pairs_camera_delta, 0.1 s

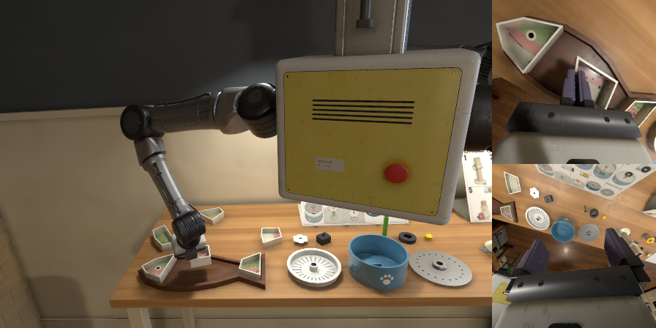R 430 -201 1052, -1 93 37, 91 -15 39, 94. L -184 283 981, -15 62 77, 93 -18 33, 4. Base. Camera 690, -6 -94 -35

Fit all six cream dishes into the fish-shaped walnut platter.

R: position x=+0 y=+0 z=+0 | L: position x=+6 y=+26 z=-9 rotation rx=-0.1 ry=+3.6 rz=+1.1 grip=-4 | base forward=+0 left=+0 turn_left=+0.0
